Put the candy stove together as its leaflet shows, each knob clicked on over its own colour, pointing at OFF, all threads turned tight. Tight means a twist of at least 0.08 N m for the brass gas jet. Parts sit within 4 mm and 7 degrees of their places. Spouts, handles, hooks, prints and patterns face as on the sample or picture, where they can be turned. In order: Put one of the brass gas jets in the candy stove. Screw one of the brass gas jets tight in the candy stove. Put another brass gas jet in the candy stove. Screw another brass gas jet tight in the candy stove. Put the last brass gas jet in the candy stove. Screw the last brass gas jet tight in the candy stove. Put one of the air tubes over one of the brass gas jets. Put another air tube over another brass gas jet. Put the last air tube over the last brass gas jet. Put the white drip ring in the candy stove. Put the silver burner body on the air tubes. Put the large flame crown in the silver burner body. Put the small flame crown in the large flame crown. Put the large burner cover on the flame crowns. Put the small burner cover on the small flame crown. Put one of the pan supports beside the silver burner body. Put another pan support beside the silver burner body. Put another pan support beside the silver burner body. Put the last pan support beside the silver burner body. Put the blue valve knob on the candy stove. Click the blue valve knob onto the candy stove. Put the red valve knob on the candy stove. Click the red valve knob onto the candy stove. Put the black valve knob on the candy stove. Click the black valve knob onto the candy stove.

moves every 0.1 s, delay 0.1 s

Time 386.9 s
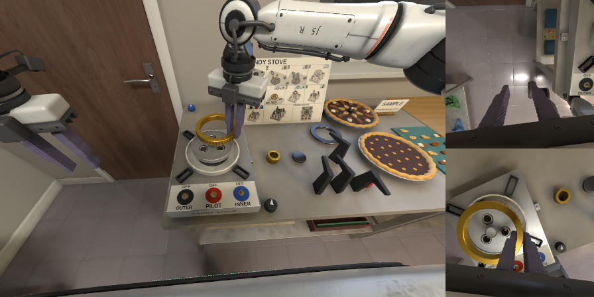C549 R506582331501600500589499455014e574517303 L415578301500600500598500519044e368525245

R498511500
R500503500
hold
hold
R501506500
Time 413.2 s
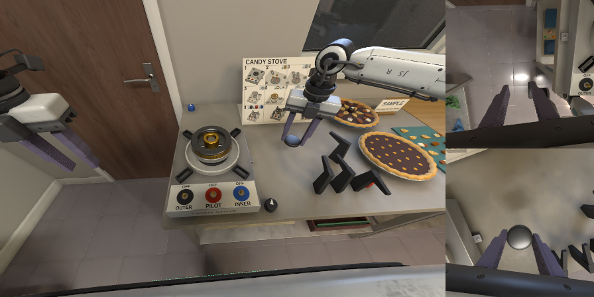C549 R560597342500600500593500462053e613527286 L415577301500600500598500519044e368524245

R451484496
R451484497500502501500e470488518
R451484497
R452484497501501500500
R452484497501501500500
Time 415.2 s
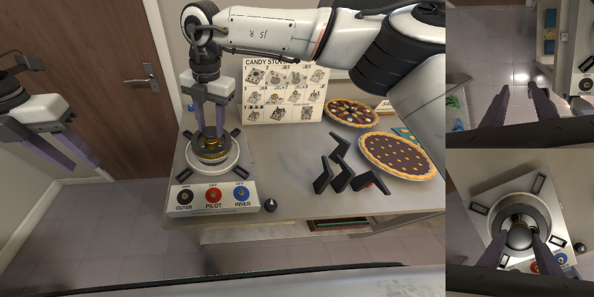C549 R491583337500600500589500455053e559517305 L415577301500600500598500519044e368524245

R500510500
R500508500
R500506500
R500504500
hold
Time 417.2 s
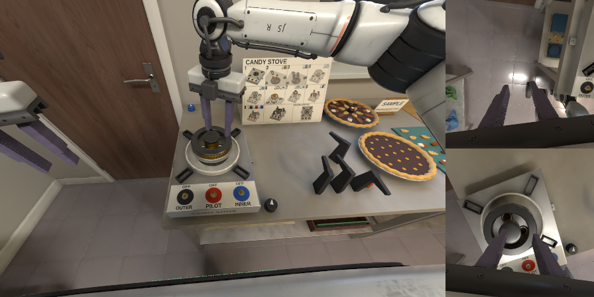C549 R499579335500600500591500459043e568516304 L406571297500600500594500534044e366526238

R553508485500495500500 L458492481499485500500
R553509485499495499500e551504483 L461494483499486501500
R553509485499495499500e547504480 L473502488500489501500
R552508485499495499500 L485509494500493501500
R553509485499495499500 L494508498499496501500
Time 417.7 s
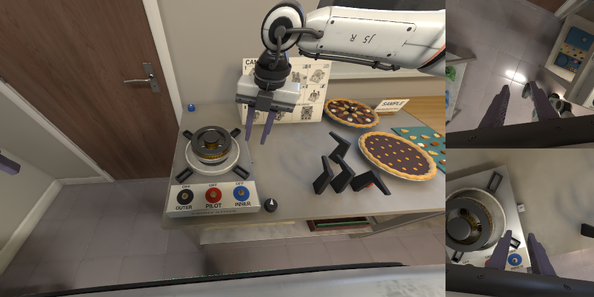C549 R528582327500600501595501468034e597518296 L385568288501600501582499557044e363532223

R553509486499495499500
R553509485499495500500 L500500500500500500500
R552508485499495500500
R552508485500495499500e534510461
R552508485500495499500e530510459
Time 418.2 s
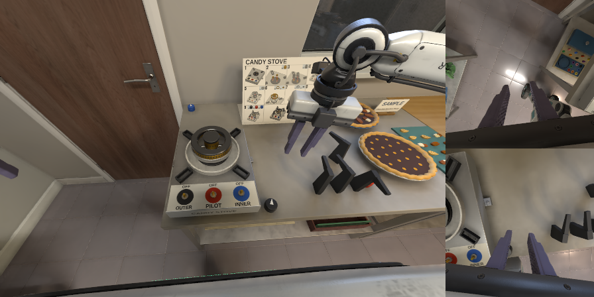C549 R557587319499600500597501478034e620524278 L384570287500600500580500560044e363533222

R551508486499495499500e526511459
R548509487499495499500
R534512490
R519514494500498499500
R507510498
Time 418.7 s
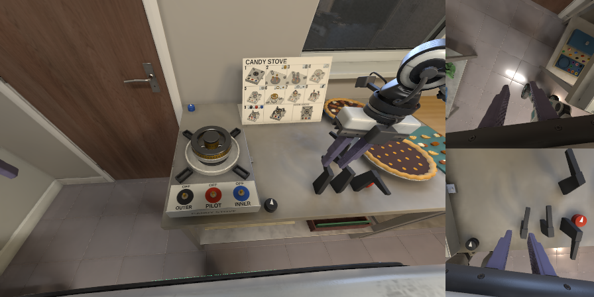C549 R582592312499600500599501486034e633530257 L384570287500600500580500560044e363533222

hold
R500500500
hold
R500501500
R500509500
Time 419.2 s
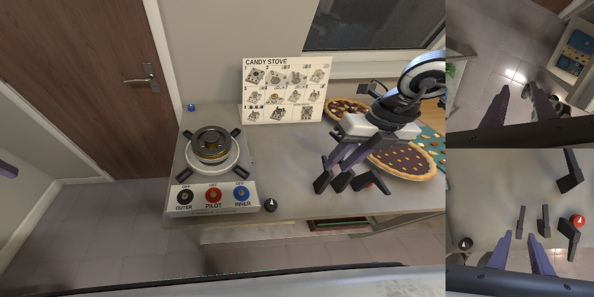C549 R584594311500600500599500487034e634531255 L384570287500600500580500560044e363533222

R499518499
R499523499
R500524499
R500524500
R500524500
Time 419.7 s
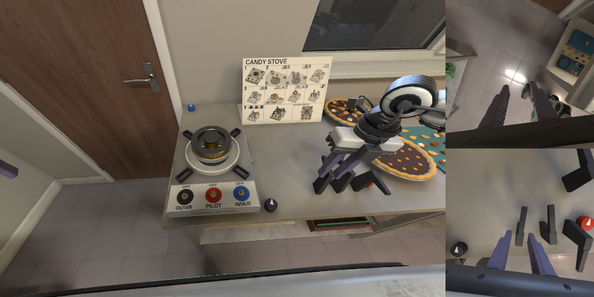C549 R584605311500600500599500487034e634533256 L384570287500600500580500560044e363533222

R500520500
R500515500
R500509500
hold
hold
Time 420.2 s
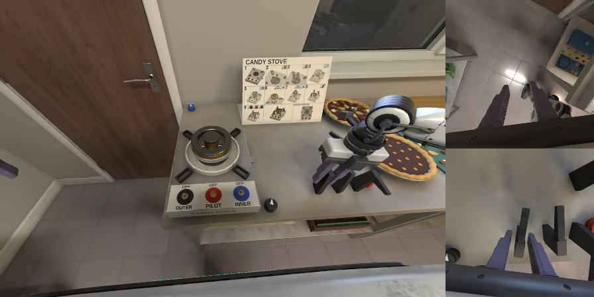C549 R584613311500600500599500487034e634535256 L384570287500600500580500560044e363533222

R500499500500500501466
hold
hold
hold
hold
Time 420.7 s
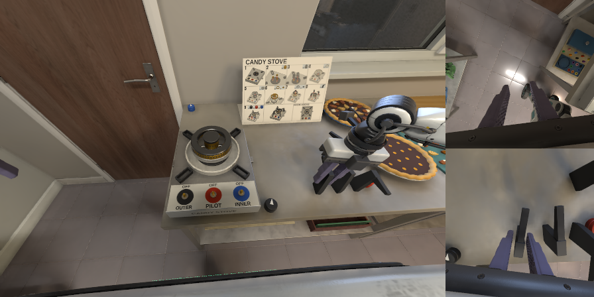C549 R584613311499600500599501487017e634535256 L384570287500600500580500560044e363533222

hold
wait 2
R499489500500501499500
R497476500500502499500
R485467501501503500500
R471464501500505501500e492486518
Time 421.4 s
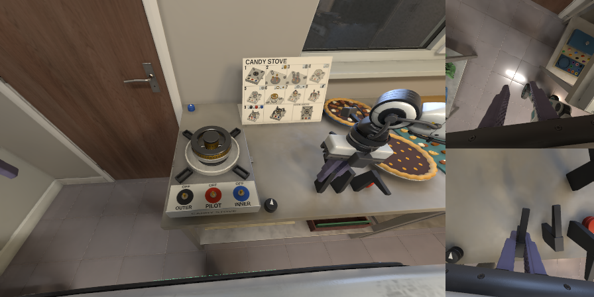C549 R583609310500600500599500485014e634535256 L384570287500600500580500560044e363533222

R458470501500506500500
R452479502500507500500
R449484501500507500500
R449484501500507501500
R449484502500507501500e469484536
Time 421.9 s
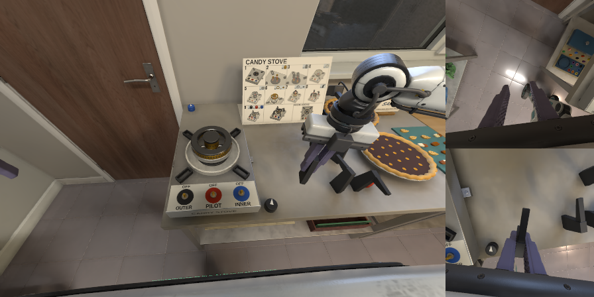C549 R561595311501600500597499474014e625528272 L384570287500600500580500560044e363533222

R449484502500506501500e465482534
R449484501500506500500
R449484501500507501500
R449483502501507501500
R449483502501506501500
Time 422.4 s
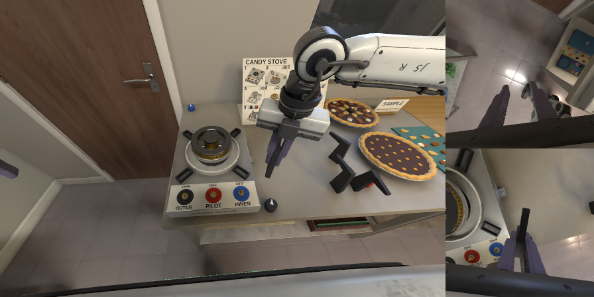C549 R533587312500600500593499462014e605519291 L384570287500600500580500560044e363533222

R449484501500506501500e453486519
R450484501500507500500e453485515
R450484501501507500500e453486511
R449484501501506501500e453489508
R449484502500506501500e452491505
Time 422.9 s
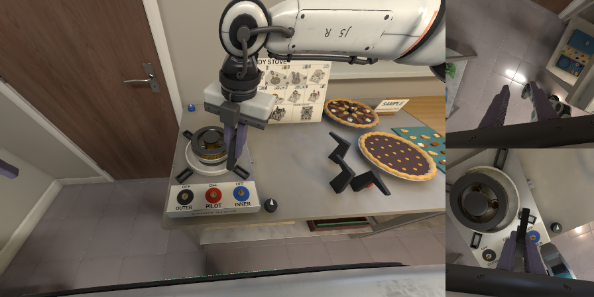C549 R505578313501600500587499450014e579512301 L384570287500600500580500560044e363533222

R449486502500507501500e451491501
R449496501501507501500
R452508501501506501500
R463524502501506501500
R476536502501506501500
